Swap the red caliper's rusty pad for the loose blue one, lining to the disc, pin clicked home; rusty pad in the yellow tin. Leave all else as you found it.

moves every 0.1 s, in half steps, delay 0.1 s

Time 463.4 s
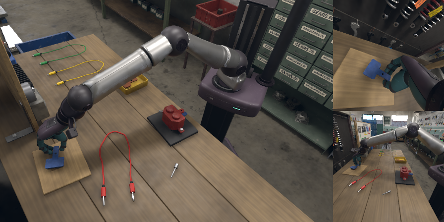C545 R421676373500600500403500478019t515530624i523565625m507563625r490540566l479539560e516599433

Rt500504500i500496500m500495500
Rt500499500i500496500m500500499
Ri500496500
Rt500505499i500499500m499496499
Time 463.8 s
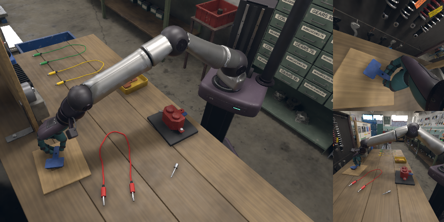C545 R421676373500600500403500478016t515530625i524561625m507560626r490540566l479539560e516599433

Rt501515496i499497499m499492498r500501498l500500498
Rt502523493i499493497m499489496r500500497
Rt502524492i499491497m499488495l501500497
Ri499490496r500500497
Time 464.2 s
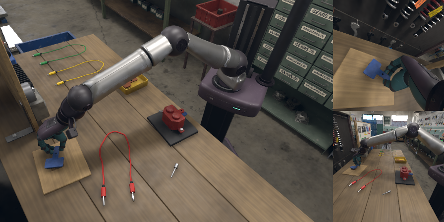C545 R421676373500600500403500478013t515532624i523560625m506559626r490540565l478539558e516599433

Rm500488494r500500497l501501498
Rr500500497l501500498
Rr500500497l500500498
hold
